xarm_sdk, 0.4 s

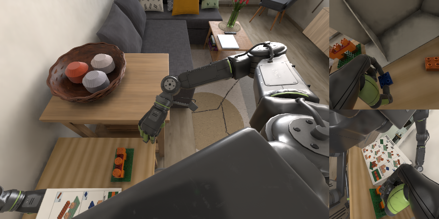R 255 -61 927, -21 25 -94, -48 82 33, 0, tips 21 44 80, 17 48 125, 6 43 74, -10 40 67, -22 39 60. L 230 408 740, -13 7 -99, 39 92 1, 16, tips 17 -25 107, 17 -67 108, 7 -45 63, -10 -43 56, -22 -42 51. Base. Head -26 58. Camera 85 -29 1423, 48 -23 -85, -44 -90 0
right.set_servo_cartesian([254.9, -60.9, 927.2, 161.0, -2.7, -148.7])
right.set_gripper_position(0)
right.move_thumb(21.1, 44.3, 80.4)
right.move_index(17.4, 48.0, 124.6)
right.move_middle(5.8, 43.1, 74.3)
right.move_ring(-9.9, 39.8, 66.5)
right.move_little(-22.4, 39.0, 59.8)
left.set_servo_cartesian([230.0, 408.2, 739.6, 179.5, -8.5, 156.9])
left.set_gripper_position(141)
left.move_thumb(17.1, -24.8, 107.1)
left.move_index(17.3, -66.8, 107.9)
left.move_middle(6.6, -44.6, 62.8)
left.move_ring(-10.0, -43.0, 55.6)
left.move_little(-22.0, -42.0, 50.9)
base.move(0.0, 0.0, 0.0)
head.move(-25.9, 57.8)

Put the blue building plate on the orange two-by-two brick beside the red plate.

right.set_servo_cartesian([254.5, -61.1, 927.4, 161.0, -2.6, -148.7])
right.move_thumb(21.0, 43.8, 80.6)
right.move_index(17.1, 47.4, 124.8)
right.move_middle(5.7, 43.1, 74.2)
right.move_ring(-9.9, 39.7, 66.4)
right.move_little(-22.4, 39.0, 59.7)
left.set_servo_cartesian([276.9, 370.9, 767.3, 180.1, -9.6, 157.8])
left.set_gripper_position(8)
left.move_thumb(16.9, -28.1, 104.9)
left.move_index(18.4, -61.6, 105.7)
left.move_middle(6.6, -44.6, 63.5)
left.move_ring(-10.1, -43.3, 55.4)
left.move_little(-21.6, -42.1, 51.1)
